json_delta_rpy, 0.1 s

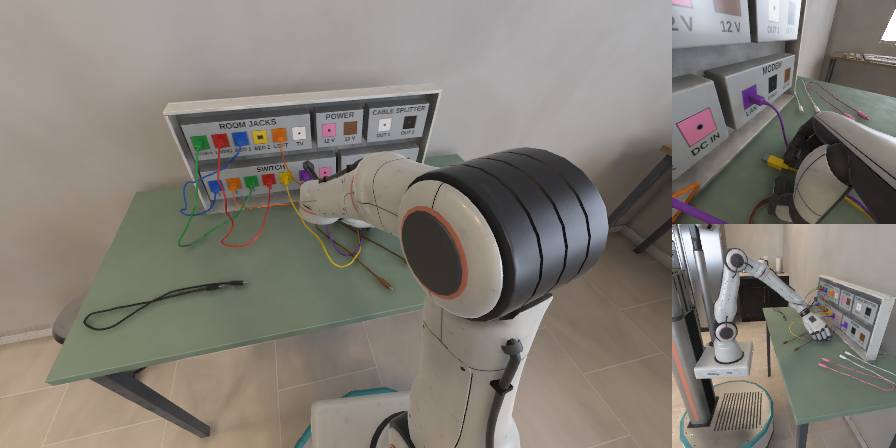R 651 51 -1, 48 14 -87, 29 -96 1, 13, tips 24 43 154, 25 91 157, 9 62 106, -14 57 94, -30 56 85. Base. Camera 22 149 583, 71 -7 -70, -10 -100 0

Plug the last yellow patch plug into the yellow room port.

{"arm": {"position": {"x": 1.6, "y": -0.2, "z": 1.0}}}
